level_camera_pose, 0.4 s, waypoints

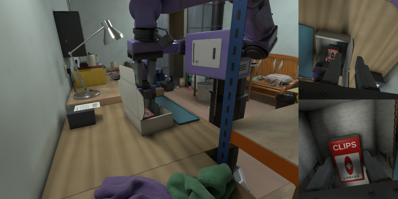R -34 295 660, 0 100 0, 90 0 44, 60. L -21 108 496, -9 98 19, -90 0 -44, 30. Base. Camera 340, -2 33 94, 100 6 0
R492574415500600500590500544060 L495527374491598519410500456030 B500500500

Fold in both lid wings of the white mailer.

R491570415500600500590500543066 B500500499
